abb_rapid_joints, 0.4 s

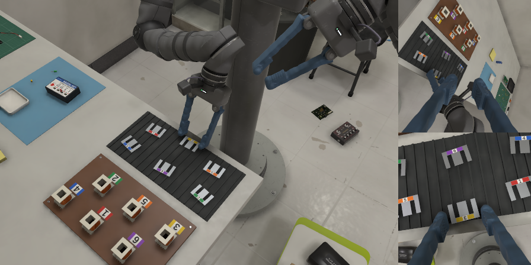R joints 31 3 -62 110 125 148 11, 444 46 23, 44 -6 -90, -13 -99 0, 53. L joints 28 49 1 141 -134 110 46, 433 200 308, 49 -57 -66, 19 -66 72, 25. Camera 911 340 748, -53 -31 -79, -52 86 0
T_ROB_R: MoveAbsJ [31.4,2.7,-62.4,109.7,125.0,147.7,10.7], vmax, fine, tool0;
T_ROB_R: g_MoveTo 53.2;
T_ROB_L: MoveAbsJ [28.2,49.4,1.3,141.1,-133.8,110.3,46.0], vmax, fine, tool0;
T_ROB_L: g_MoveTo 25.0;

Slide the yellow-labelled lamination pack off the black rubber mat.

T_ROB_R: MoveAbsJ [32.2,2.8,-62.6,109.9,124.8,148.9,10.2], vmax, fine, tool0;
